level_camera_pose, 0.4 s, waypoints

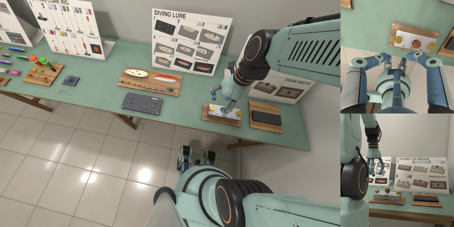R 222 436 225, 0 100 -1, 87 0 -50, 49, tips 0 -32 146, 28 16 146, -29 16 146. Base. Camera 624, 0 93 36, 100 0 0
R555609306500600499587500450049t500500500i500500500m500500500 B500500500

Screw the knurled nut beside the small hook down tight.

R555610306
